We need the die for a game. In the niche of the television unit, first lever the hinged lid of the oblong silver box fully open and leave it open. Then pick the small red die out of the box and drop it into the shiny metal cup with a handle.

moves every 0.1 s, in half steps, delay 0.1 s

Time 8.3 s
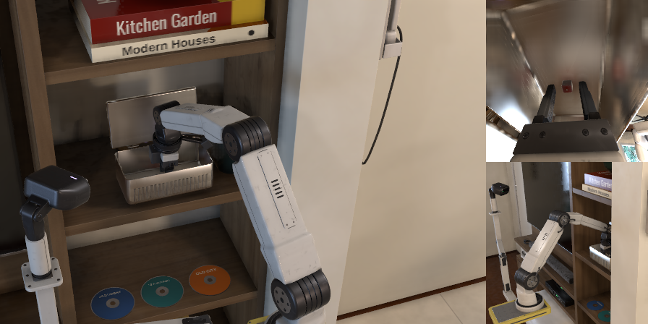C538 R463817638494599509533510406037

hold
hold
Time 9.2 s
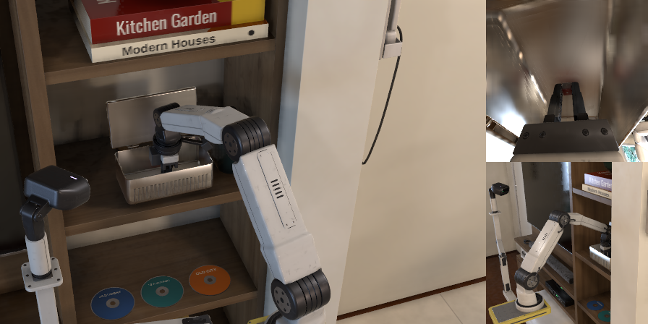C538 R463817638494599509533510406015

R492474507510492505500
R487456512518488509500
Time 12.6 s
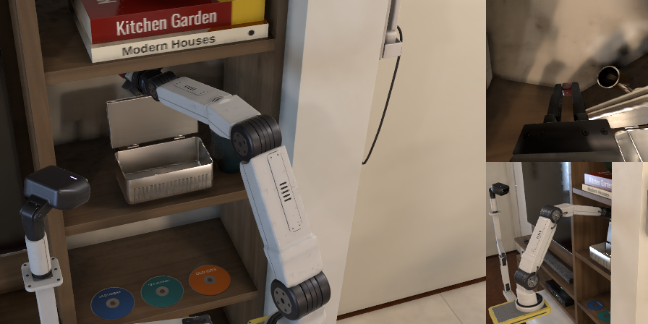C538 R435758668444531577566573518015

R469512567510492474500
R477524552504490467500
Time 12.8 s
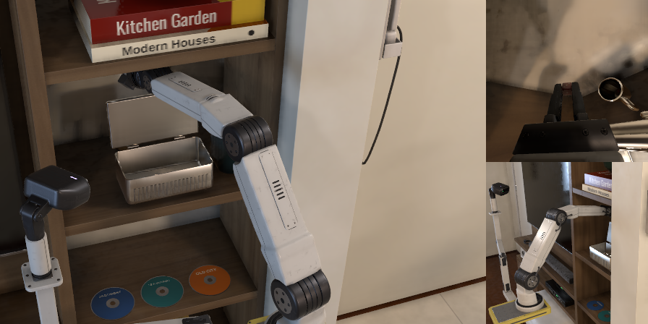C538 R431759675445533577572566522015

R486530536497490465500
R493534523495490466500
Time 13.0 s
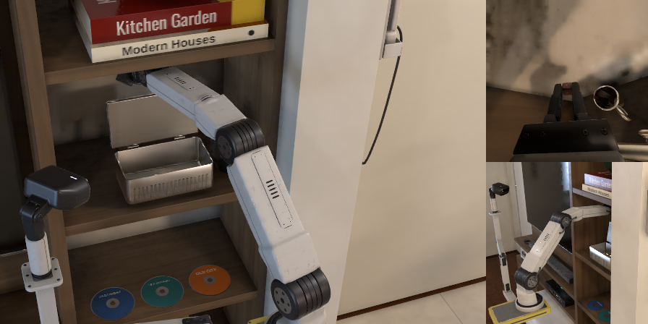C538 R430762679447541575579556525015

R497534511493488466500
R500536506492488467500
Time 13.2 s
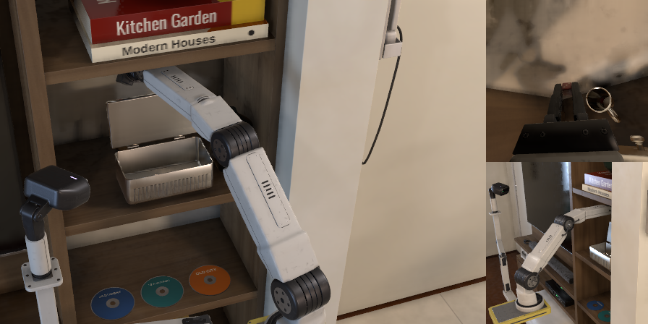C538 R429765680449546573583549527015

R501536504492488467500
R503538501492486467500
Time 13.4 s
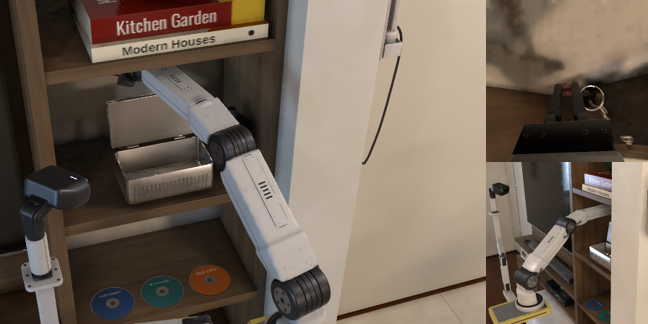C538 R429770681453557568588537530015

R505538496490484470500
R507538496488484470500
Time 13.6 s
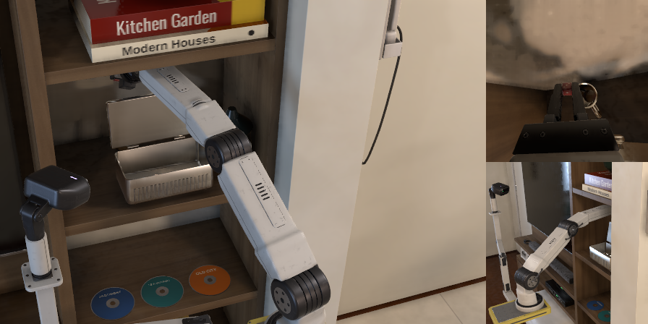C538 R430773681455562564590530533015

R506534494490484474500
R505530494491486480500
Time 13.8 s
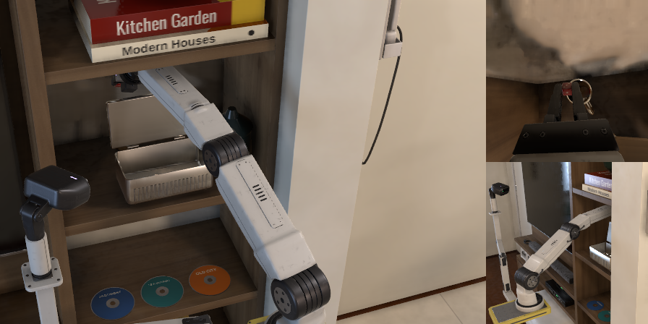C538 R430777680459571558590520538015

R505518494496490487500
R503512497498494492500
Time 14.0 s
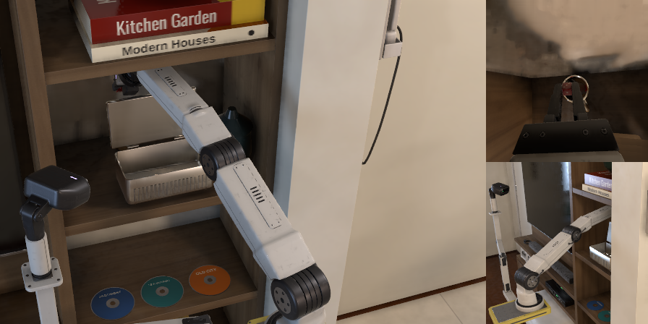C538 R431780680461574555589516542015

R501504497499498496500
R500502500
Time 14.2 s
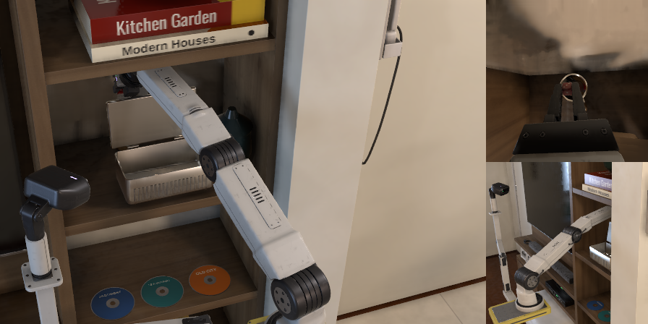C538 R431780679462575554589515543015

hold
hold
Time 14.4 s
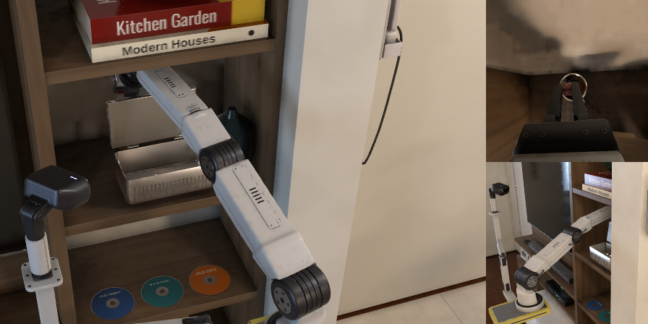C538 R431780679462575554589515542015

R500500500500500500523
hold
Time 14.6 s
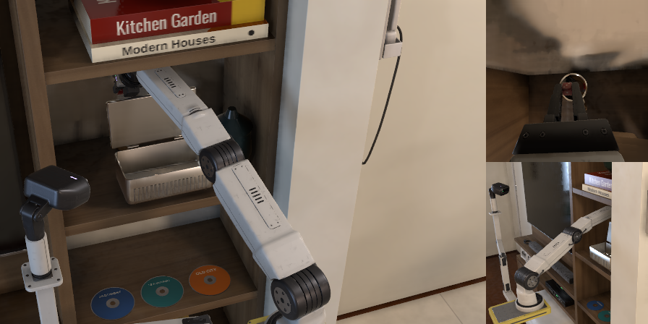C538 R431780679462575554589515542015

hold
hold
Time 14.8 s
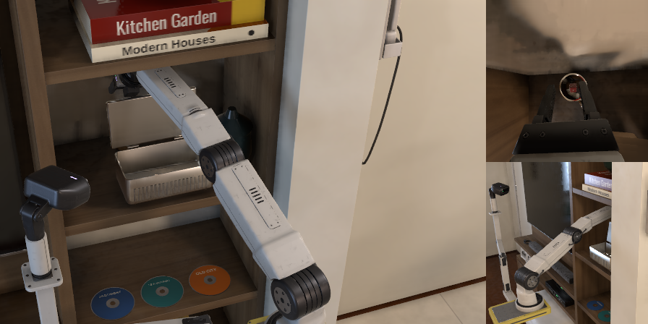C538 R431780679462575554589515542038

hold
hold
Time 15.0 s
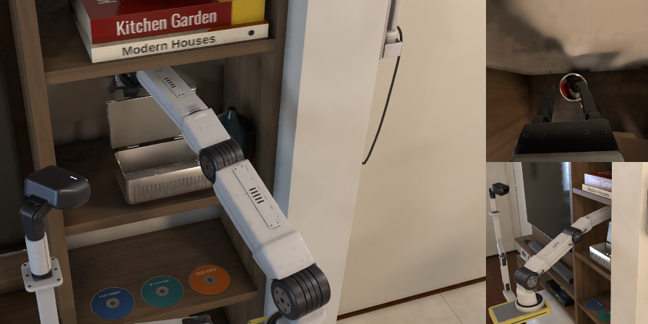C538 R431780679462575554589515542038

hold
hold
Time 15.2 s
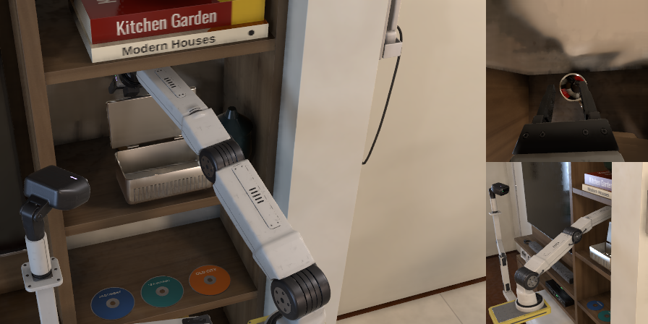C538 R431780679462575554589515542038

hold
R499494504501502504500
R498486507505506509500
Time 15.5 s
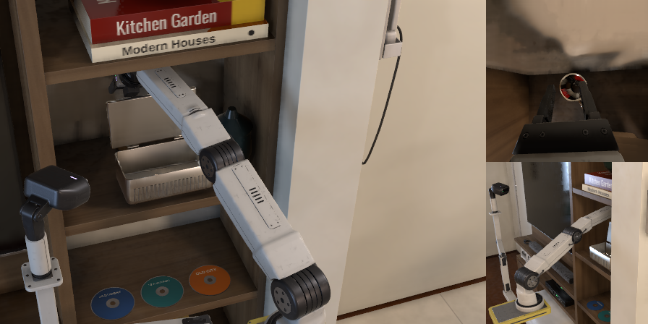C538 R431780679462575554589515542038

R497476511508512518500
R495466512510516524500
